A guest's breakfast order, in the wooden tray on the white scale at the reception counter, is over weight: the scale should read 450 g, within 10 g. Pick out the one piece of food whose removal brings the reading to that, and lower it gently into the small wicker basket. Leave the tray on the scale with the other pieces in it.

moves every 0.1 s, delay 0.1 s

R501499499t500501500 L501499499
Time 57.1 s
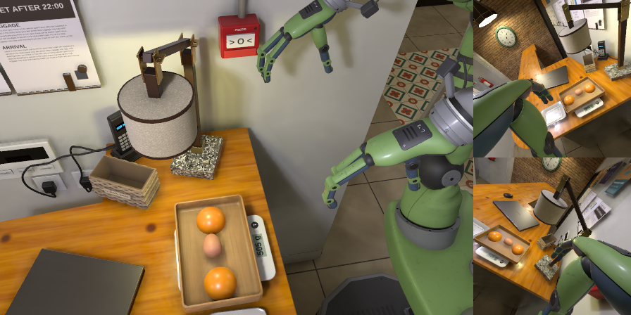C549 R533628420500600500401500483118t515472641i523610644m506610644e643608447 L553624339500600500599500517118t515527641i523390644m506390644e644604282

R499503495t500506502i500494500m500494500
R495508489t500511502i500488500m500488500
R489516479501501501500t500511504i500488500m500488500
R482524470501502501500t500512501i500488500m500488500
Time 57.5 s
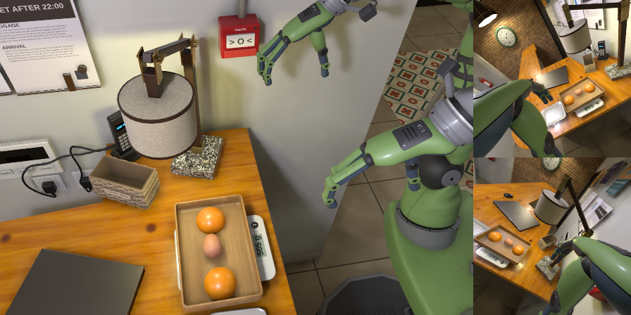C549 R532630418500600500401500483106t515480643i523601644m506602644e642608447 L553623339500600500599500517118t515527641i523390644m506390644e644604282

R477531462501503502500t500510500i500489500m500489500
R474535457501503502500t500506498i500495500m500495500
R472537454t500504499i500496500m500495500
R471538454501502502500t500502504i500497500m500498500
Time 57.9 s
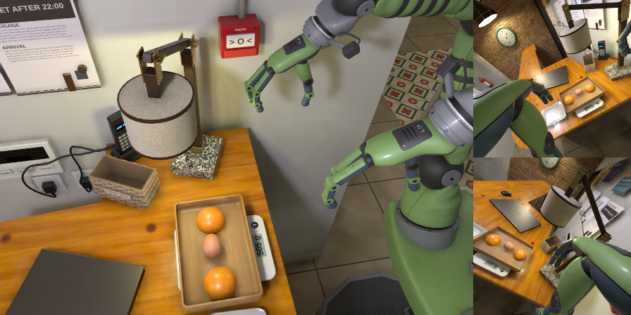C549 R524640405499600502401499487085t515491644i523591644m506591644e636607446 L553623339500600500599500517118t515527641i523390644m506390644e644604282

R471539455t500510500i499490500m500495500
R471539455500502502500t500497500i500499500m500499500
R471538455t500498496
R471538455499501502500t500497497
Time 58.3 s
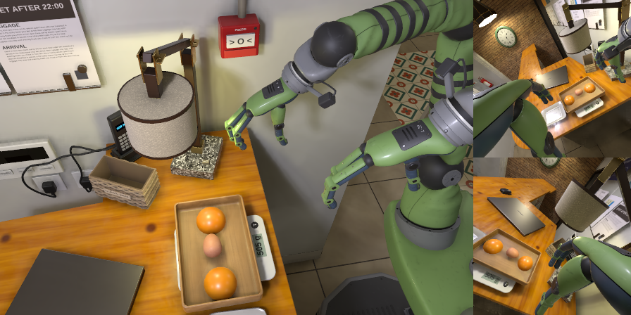C549 R513654390497600502401498489078t515493647i523585644m506588644e623608443 L553624339500600500599500517118t515527641i523390644m506390644e644604282

R471538456499501502500
R470538456499501502500
R470538456499501502500t500503501i500497500m500498500
R469539457499500502500t500511503i500491499m500495499
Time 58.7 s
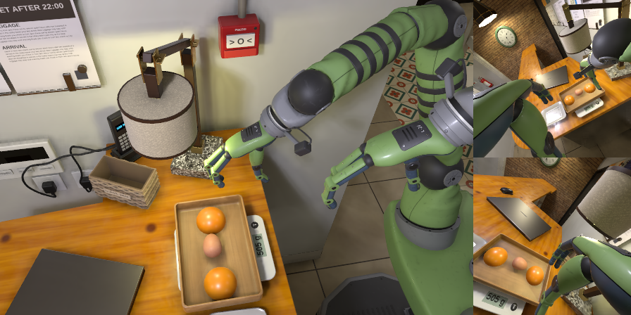C549 R502667375496600502401496490081t515492643i523588644m506588644e608610438 L553624339500600500599500517118t515527641i523390644m506390644e644604282

R471538459499500502500t500501500i500499500m500499500 L502500500
R473535462498500502500i500504500m500502500
R478528469
R484520477499500502500
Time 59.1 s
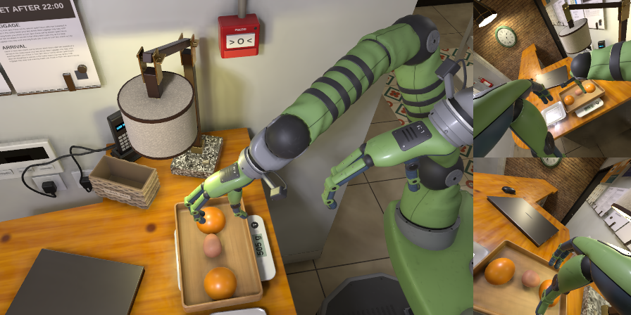C549 R492680361495600500401495490078t515494644i523587644m506587644e593614430 L553624339500600500599500517118t515527641i523390644m506390644e644604282

R490512487
hold
R499501498
hold
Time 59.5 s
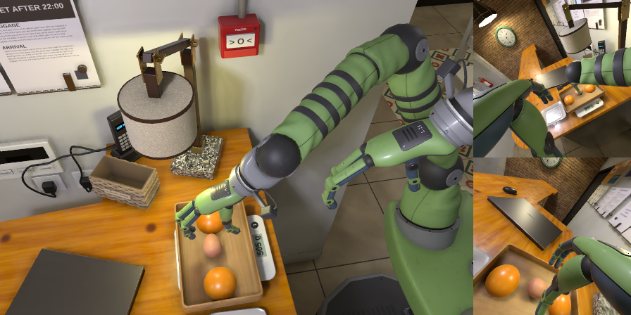C549 R488685356493600500401493490080t515494644i523588644m506588643e587617425 L553624339500600500599500517118t515527641i523390644m506390644e644604282

hold
hold
hold
R502498500
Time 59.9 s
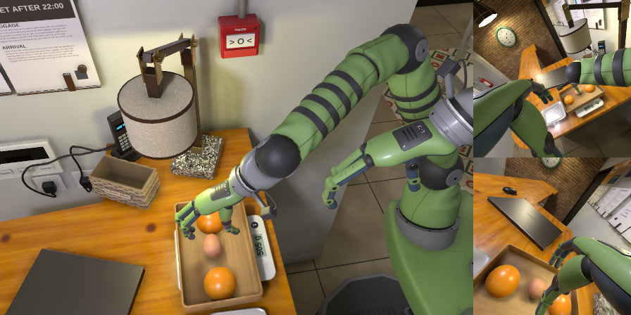C549 R488685356493600500401493490080t515494644i523588644m506588643e587617425 L553624339500600500599500517118t515527641i523390644m506390644e644604282

R503498500
hold
hold
hold
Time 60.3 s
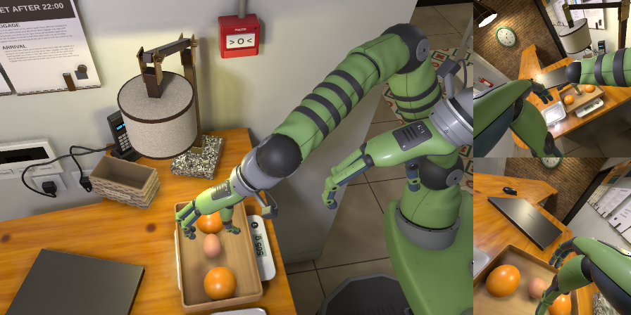C549 R488684356493600500401493490080t515494644i523588644m506588643e587617425 L553624339500600500599500517118t515527641i523390644m506390644e644604282

R501500500i500499500
R501506500t500505501i500495500m500495500
R500513500
R500521500i500495500m500495500
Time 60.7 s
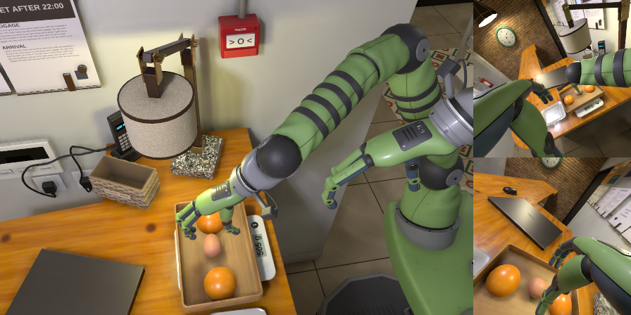C549 R488685356493600500401493490075t515495644i523586644m506586644e587617425 L553624339500600500599500517118t515527641i523390644m506390644e644604282

R499526500t500505501i500495500m500495500
R499528500t500505501i500495500m500495500
R499528500i500495500m500495500
R499523500t500504500i500495500m500495500
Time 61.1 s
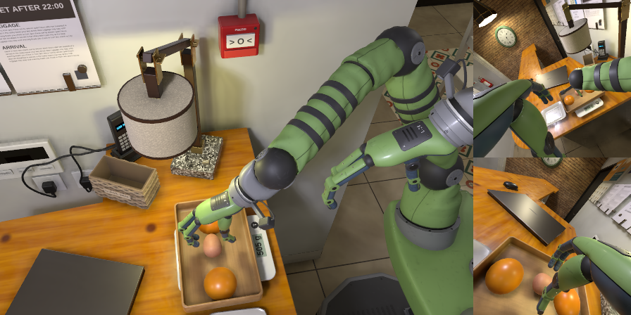C549 R488695356493600500401493491063t515501645i523580644m506580644e585618424 L553624339500600500599500517118t515527641i523390644m506390644e644604282

R500518500499500500500t500504500i500495500m500495500
R501511501t500504500i500495500m500495500
Rt499505500i500495500m500495500
Rt499505500i500495500m500495500
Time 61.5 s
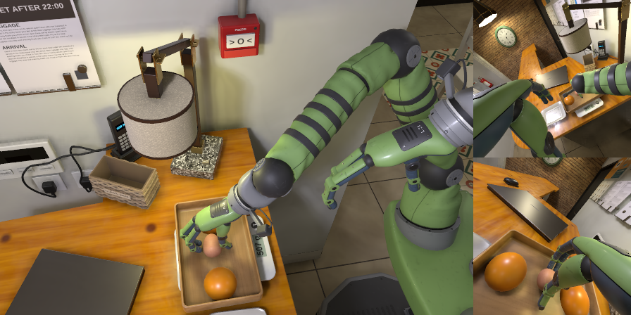C549 R487701356493600499401493491051t516507646i523574644m506573644e583619424 L553624339500600500599500517118t515527641i523390644m506390644e644604282

R501499500t500499500i500495500m500495500
Ri500501500m500499500
Rt500505500i500498499
Rt500513502i500496499m500499500
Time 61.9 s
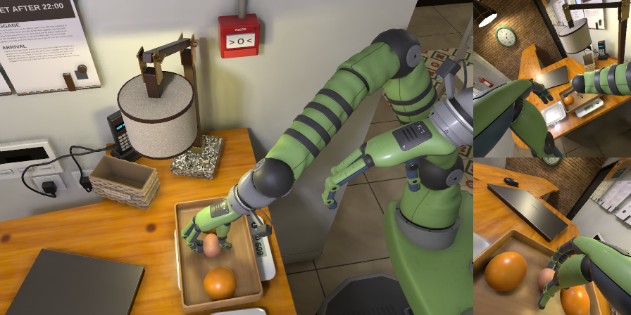C549 R487701356493600499401493491048t515507646i523571644m506570644e583619424 L553624339500600500599500517118t515527641i523390644m506390644e644604282

Rt500516502i499492498m500498499
Rt500512501m500496498
Ri499490498m500494498
hold
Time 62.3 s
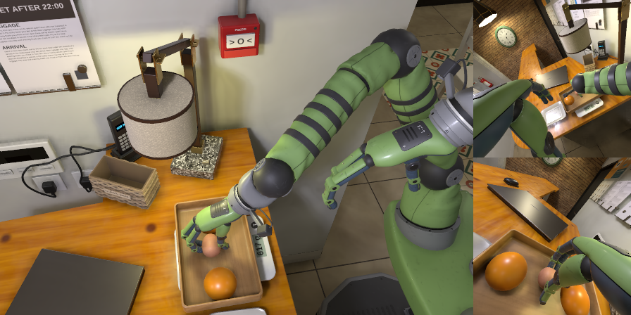C549 R487701356493600499401493491043t515514647i523572644m506571644e583619424 L553624339500600500599500517118t515527641i523390644m506390644e644604282

Rt501510501
R501495500500500501500
R500487501500502503500
R497476504500504505500
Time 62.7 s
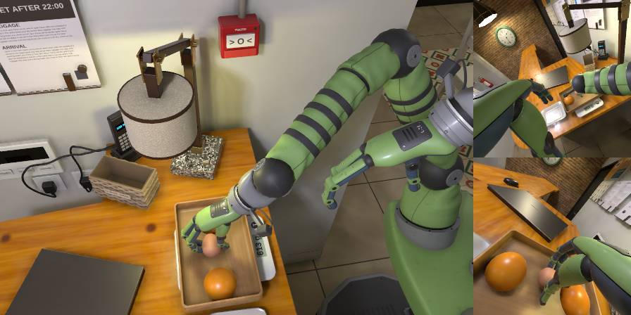C549 R487700356493600499401493491043t515513647i523571644m506571644e583619424 L553624339500600500599500517118t515527641i523390644m506390644e644604282

R492464508500506509500
R483461516501508512500
R472465526501510515500t501510500i499493498m500495499
R462475534502510516500e499501503
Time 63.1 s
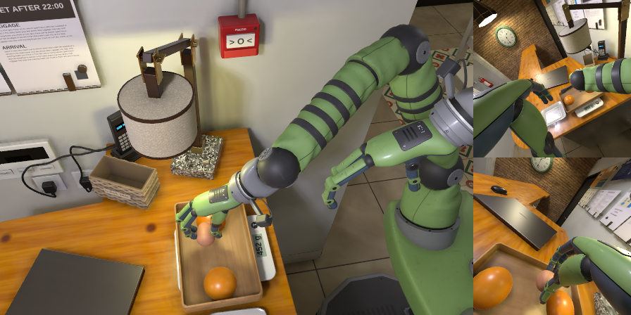C549 R483689359482598500402482498039t515515647i523568643m506569643e587616424 L554624339500600500599500517118t515527641i523390644m506390644e644604282

R456483538502510516500
R454488540502510516500
R453491541502510515500
R453493541502510515500
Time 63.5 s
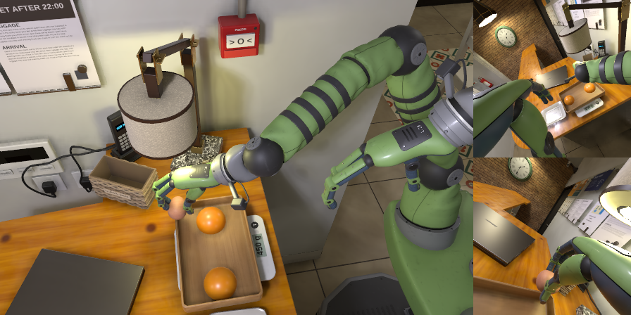C549 R466683372465593505407464509039t515515646i523568643m506568644e586617424 L553624339500600500599500517118t515527641i523390644m506390644e644604282

R452495541503509514500
R452497540503509514500
R452498539503509513500
R455499537502509512500
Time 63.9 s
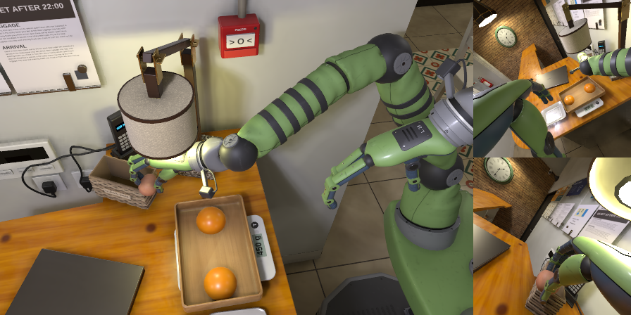C549 R448681387451586512415450518039t515515646i523568643m506568644e580621423 L553624339500600500599500517118t515527641i523390644m506390644e644604282

R460500534502508510500
R468500527502506509500
R477500520502504507500
R486500513
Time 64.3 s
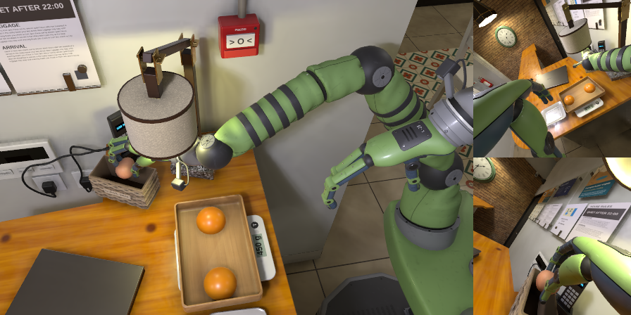C549 R434681398443580519423440524039t515515646i523568643m506568644e572627421 L553624339500600500599500517118t515527641i523390644m506390644e644604282

hold
hold
R501498500
hold
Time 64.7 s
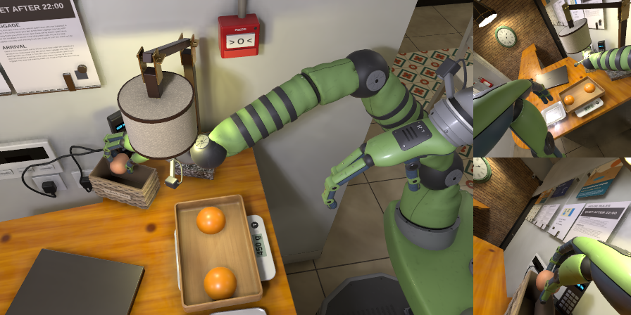C549 R431682401442579520425438524039t515515646i523568643m506568644e569629421 L553624339500600500599500517118t515527641i523390644m506390644e644604282

hold
hold
R501503500499500498500
R501508500498499495500
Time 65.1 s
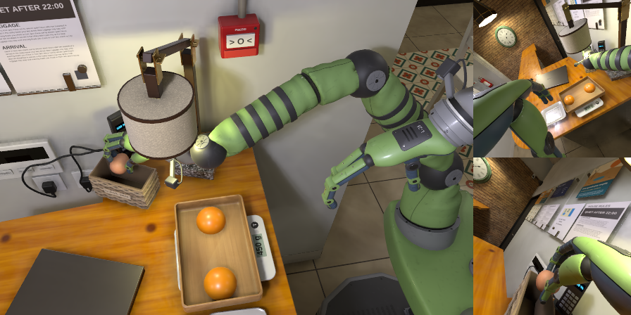C549 R431682400442579520425439524039t515515646i523568643m506568644e569629421 L553624339500600500599500517118t515527641i523390644m506390644e644604282

R500516500496498491500
R500522500495497487500
R500527501494497485500
R500528501494496485500
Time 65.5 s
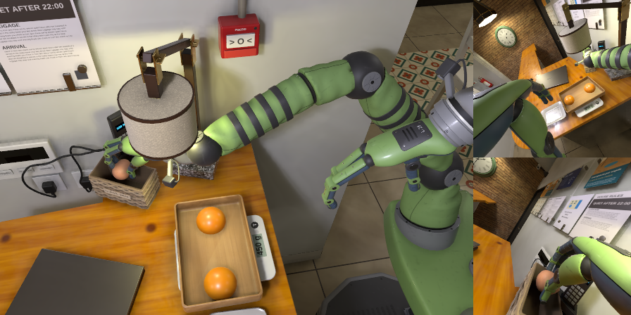C549 R431689400453587514417451525039t515515646i523568643m506568644e567632422 L553624339500600500599500517118t515527641i523390644m506390644e644604282

R500524501494496486500
R500520501494496487500
R499515501495497489500
R499512501496497490500
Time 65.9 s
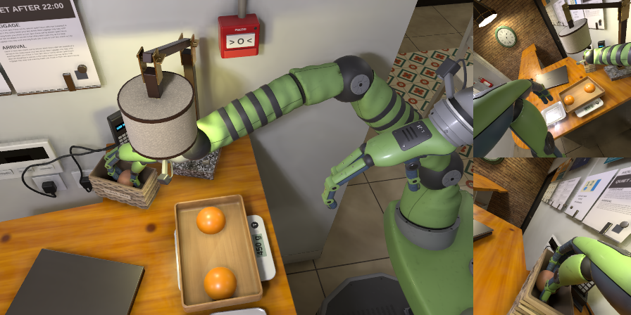C549 R432697400465594508410465524039t515515646i523568643m506568644e564636424 L553624339500600500599500517118t515527641i523390644m506390644e644604282

R499511501496498491500
R500510501497498492500
R500509500497498493500
R500507501497498494500
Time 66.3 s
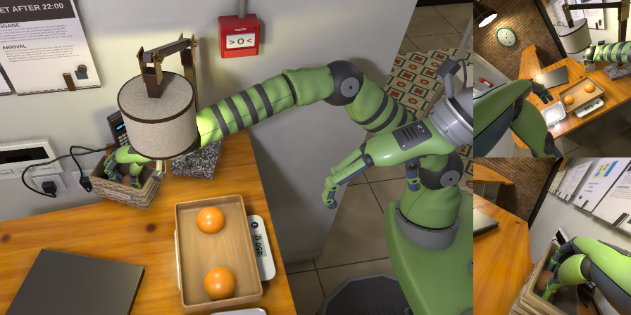C549 R431702400476597503406476523039t515515646i523568643m506568644e560640426 L553624339500600500599500517118t515527641i523390644m506390644e644604282

R500504500
hold
hold
hold
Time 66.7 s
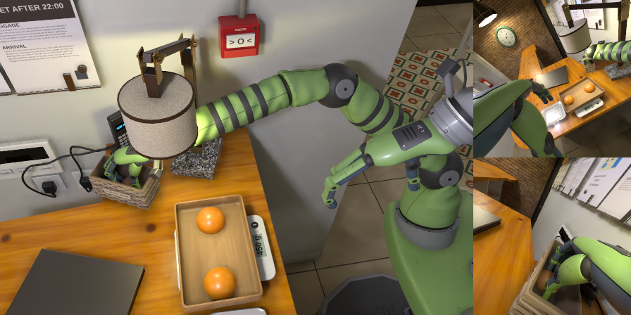C549 R431703400480598500405480522039t515515646i523568643m506568644e558643428 L553624339500600500599500517118t515527641i523390644m506390644e644604282

hold
Rt500507501i500495499m500497499
Rt500502501i500498500m500499500
Rt500499500i500501500m500501500
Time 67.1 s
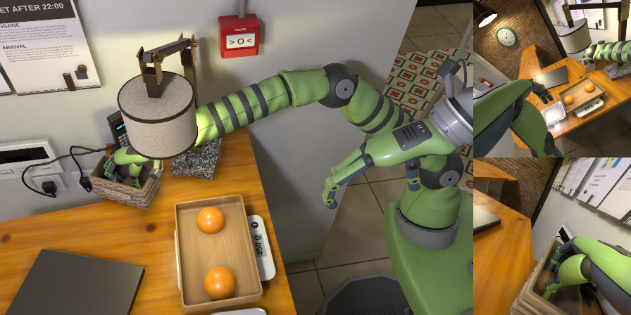C549 R431703400480598500405480522039t515514646i523568644m506569644e558643428 L553624339500600500599500517118t515527641i523390644m506390644e644604282

Rt500499500i500501500m500501500
Rt500498500i500502500m500502500
Rt500498500i500503500m500503500
Rt500494499i500506500m500506500
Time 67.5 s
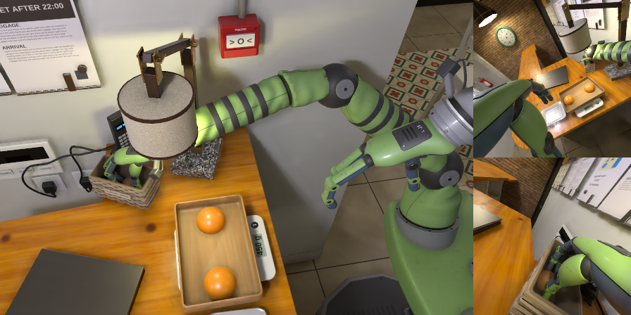C549 R431704400480598500405480522043t515512647i523570644m506570644e558643428 L553624339500600500599500517118t515527641i523390644m506390644e644604282

Rt500491499i500507500m500507500
Rt500493499
hold
hold
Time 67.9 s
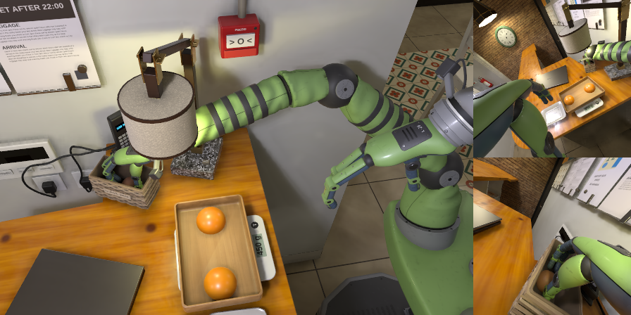C549 R431704400480598500405480522059t515504646i523577644m506578644e558643428 L553624339500600500599500517118t515527641i523390644m506390644e644604282

R502494499502501503500
R503489499503502506500
R505482497505503512500
R506476497507504516500
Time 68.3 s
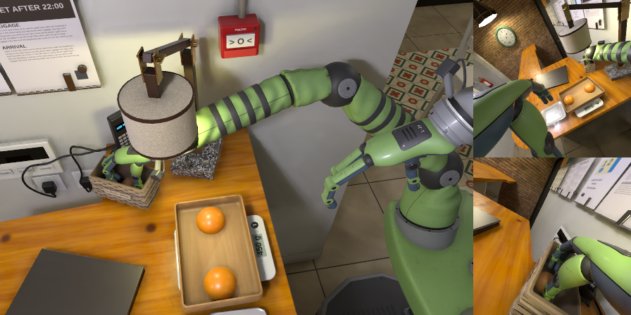C549 R431702401476597503406476523059t515504645i523578644m506578644e559642427 L553624339500600500599500517118t515527641i523390644m506390644e644604282

R506469497508504519500
R505464497509505520500e519478486
R508460497509505521500
R513458494508505520500
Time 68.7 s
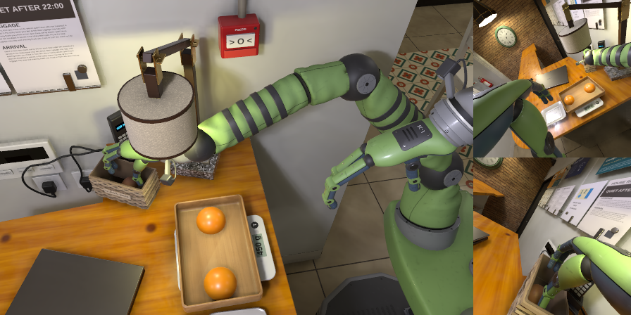C549 R432691400456589513415454524059t515504645i523578644m506578644e566633422 L553624339500600500599500517118t515527641i523390644m506390644e644604282

R526461490506503515500
R537467486503502509500
R538476487502501504500
R530484490501501502500
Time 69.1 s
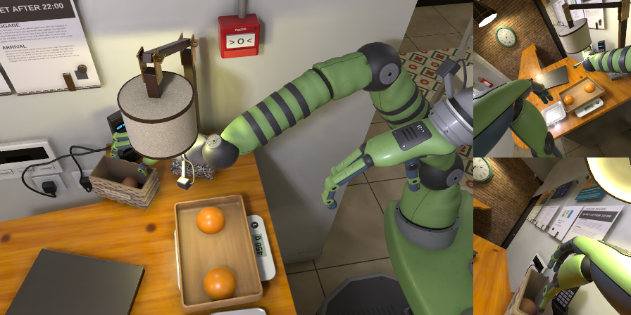C549 R440678397442579520425438524059t515504645i523578644m506578644e574625421 L553624339500600500599500517118t515527641i523390644m506390644e644604282

R517492494 L501499500
hold
hold
R502499500
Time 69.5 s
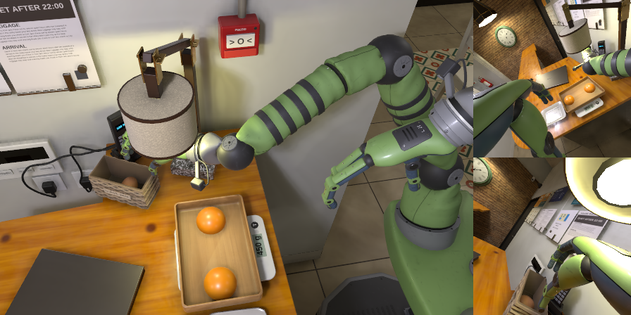C549 R445675396441578521426437524059t515504645i523578644m506578644e580621422 L553624339500600500599500517118t515527641i523390644m506390644e644604282

hold
hold
hold
hold
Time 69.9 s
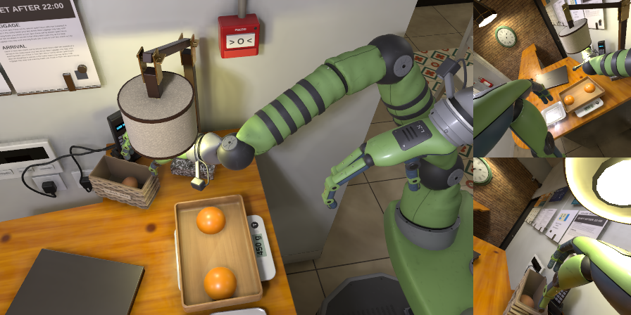C549 R445675396441578521426438524059t515504645i523578644m506578644e580621422 L553624339500600500599500517118t515527641i523390644m506390644e644604282

hold
hold
hold
hold
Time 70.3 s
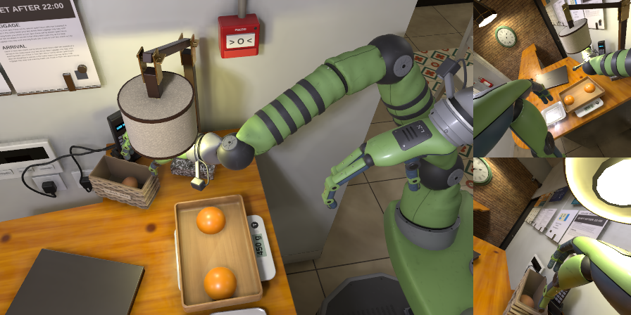C549 R445675396441578521426438524059t515504645i523578644m506578644e580621422 L553624339500600500599500517118t515527641i523390644m506390644e644604282

hold
hold
hold
hold
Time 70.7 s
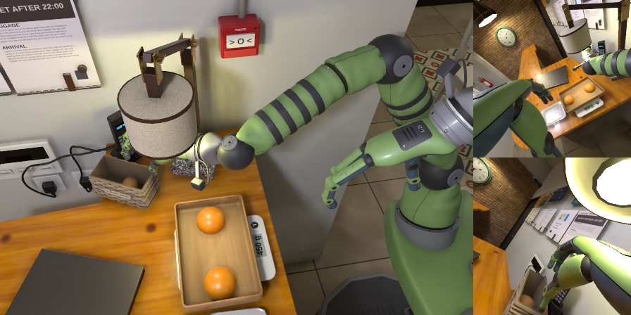C549 R445675396441578521426438524059t515504645i523578644m506578644e580621422 L553624339500600500599500517118t515527641i523390644m506390644e644604282

hold
hold
hold
hold
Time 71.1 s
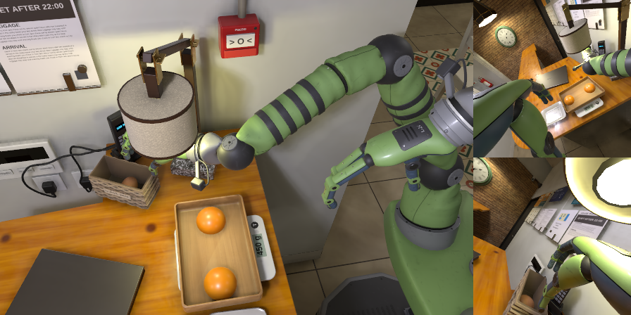C549 R445675396441578521426438524059t515504645i523578644m506578644e580621422 L553624339500600500599500517118t515527641i523390644m506390644e644604282

done
